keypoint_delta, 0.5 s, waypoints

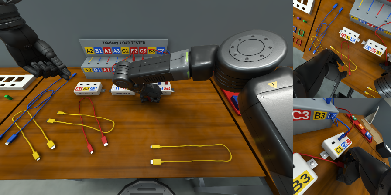R 21 423 338, 0 100 0, 94 0 33, 14, tips 17 26 106, 17 68 107, 6 43 74, -10 40 66, -21 39 60. L -251 212 271, 64 71 -30, 64 -71 -30, 10, tips 15 -29 124, 15 -64 125, 7 -43 75, -10 -40 66, -22 -39 59. Base. Head 0 36. Camera 423, 0 76 64, 100 0 0

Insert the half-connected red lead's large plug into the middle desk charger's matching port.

R500506500506500501495500497t500504500i500496501m500500500r500500500l500500500 L500500500497503501503497498t500500500i500500500m500500500r500500501l501500501 B500500500 E499500
